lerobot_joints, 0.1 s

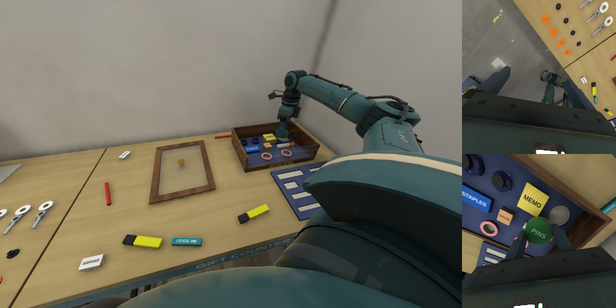R joints 79 79 -73 70 87 -96 -29, 418 -598 82, 0 1 -100, 32 -95 -1, 52. L joints 148 62 -129 82 112 -107 27, 425 445 287, 0 0 -100, 22 -98 0, 110. Torso joints 297. Base. Head -38 39. Camera 96 -53 436, 61 -48 -64, -62 -78 0
{"right_j1.pos": 79.1, "right_j2.pos": 79.1, "right_j3.pos": -72.8, "right_j4.pos": 69.7, "right_j5.pos": 86.6, "right_j6.pos": -95.6, "right_j7.pos": -28.7, "right_grip.pos": 47, "left_j1.pos": 147.8, "left_j2.pos": 62.3, "left_j3.pos": -129.2, "left_j4.pos": 81.9, "left_j5.pos": 111.8, "left_j6.pos": -107.4, "left_j7.pos": 26.6, "left_grip.pos": 100, "t1.pos": 297.2, "forward.pos": 0.0, "left.pos": 0.0, "turn_left.pos": 0.0, "pan.pos": -38.3, "tilt.pos": 39.5}

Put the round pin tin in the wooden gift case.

{"right_j1.pos": 77.9, "right_j2.pos": 73.7, "right_j3.pos": -73.3, "right_j4.pos": 54.8, "right_j5.pos": 84.4, "right_j6.pos": -92.2, "right_j7.pos": -39.9, "right_grip.pos": 42, "left_j1.pos": 147.8, "left_j2.pos": 62.4, "left_j3.pos": -129.3, "left_j4.pos": 82.0, "left_j5.pos": 111.8, "left_j6.pos": -107.4, "left_j7.pos": 26.5, "left_grip.pos": 100, "t1.pos": 297.4, "forward.pos": 0.1, "left.pos": 0.1, "turn_left.pos": 0.0, "pan.pos": -38.4, "tilt.pos": 39.5}
